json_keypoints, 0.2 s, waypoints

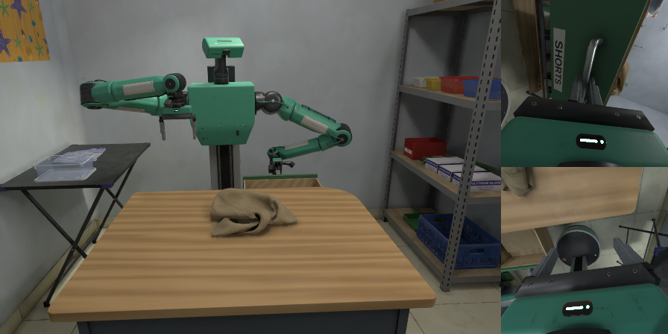R 472 -167 1031, 0 0 -100, 0 -100 0, 110. L 209 273 721, 92 -2 -39, 39 -1 92, 12. Base. Camera 1817 35 1347, -95 6 -32, 7 100 -2
{"right": {"points": [472.8, -167.1, 1151.5, 472.5, -102.2, 1031.4, 472.5, -232.2, 1031.5]}, "left": {"points": [98.3, 275.6, 767.7, 215.0, 273.1, 735.8, 202.7, 273.3, 706.6]}, "base": [0.0, 0.0, 0.000]}

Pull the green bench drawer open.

{"right": {"points": [472.1, -167.5, 1151.6, 472.0, -102.5, 1031.6, 471.9, -232.5, 1031.6]}, "left": {"points": [86.1, 274.9, 767.7, 200.1, 272.1, 728.8, 192.1, 272.2, 710.5]}}
